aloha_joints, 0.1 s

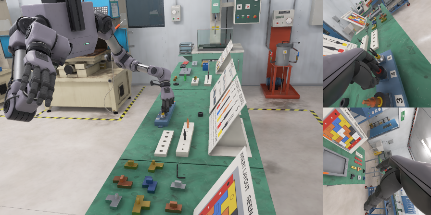R joints 25 32 122 -7 -104 -2, 484 -505 443, 3 -57 -82, 95 -23 19, 96, tips 15 -12 123, 26 105 124, 5 106 125, -16 106 122, -40 102 103. L joints -20 39 111 62 -59 -47, 347 354 62, 1 0 -100, -62 79 0, 13, tips 6 -36 122, 22 -68 125, 5 -60 123, -12 -43 56, -28 -40 51. Torso joints 613. Base. Camera 1120 -871 666, -51 78 -38, 85 53 -6
[-0.350, 0.687, 1.940, 1.090, -1.022, -0.816, 0.13, 0.006, -0.036, 0.122, 0.022, -0.068, 0.125, 0.005, -0.060, 0.123, -0.012, -0.043, 0.056, -0.028, -0.040, 0.051, 0.439, 0.559, 2.129, -0.117, -1.811, -0.027, 1.00, 0.015, -0.012, 0.123, 0.026, 0.105, 0.124, 0.005, 0.106, 0.125, -0.016, 0.106, 0.122, -0.040, 0.102, 0.103, 0.613, 0.000, 0.000, 0.000]

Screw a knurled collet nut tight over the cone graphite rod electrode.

[-0.362, 0.687, 1.945, 1.090, -1.023, -0.808, 0.00, 0.017, -0.056, 0.115, 0.021, -0.048, 0.119, 0.005, -0.053, 0.121, -0.012, -0.043, 0.056, -0.027, -0.039, 0.051, 0.433, 0.567, 2.133, -0.110, -1.812, -0.021, 1.00, 0.015, -0.012, 0.123, 0.026, 0.105, 0.124, 0.005, 0.106, 0.125, -0.016, 0.106, 0.122, -0.040, 0.102, 0.103, 0.613, 0.000, 0.000, 0.001]
